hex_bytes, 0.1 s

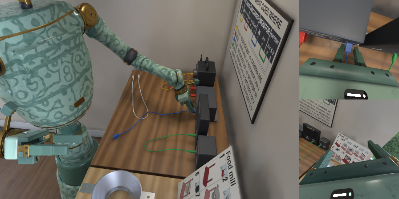R -200 385 324, 99 9 4, 9 -62 -78, 110. L 203 727 840, 48 87 -9, -15 -2 -99, 29. Base. Camera 1632, -2 62 79, 100 3 0

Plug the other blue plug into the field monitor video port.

8008008008008008000007F0800773800800800BCF800800800
